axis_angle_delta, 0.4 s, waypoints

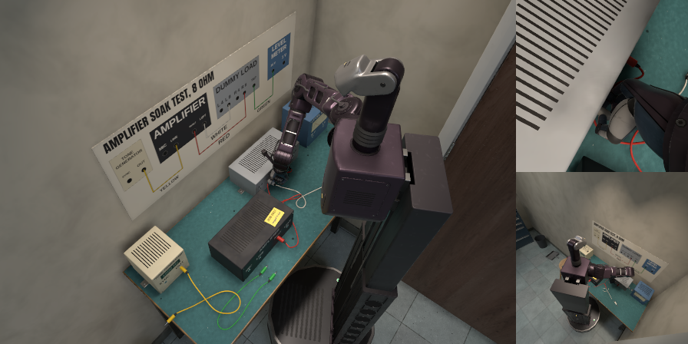R 305 -294 39, 46 36 -81, -43 -71 -56, 2, tips 10 29 89, 15 50 92, 5 38 52, -9 36 47, -18 35 42. Base. Camera 179 592 1234, 12 -61 -78, -98 -18 -2

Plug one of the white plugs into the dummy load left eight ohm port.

position: 0.6 -0.1 0.0; rotation: -0.34 -0.81 0.47 0.6; gripper: 0.0; thumb: 0.5 0.8 -0.3; index: 0.2 -1.0 -0.6; middle: 0.0 -0.1 0.4; ring: 0.0 0.0 0.2; little: 0.1 -0.1 0.3
base: 0.0 0.0 0.0
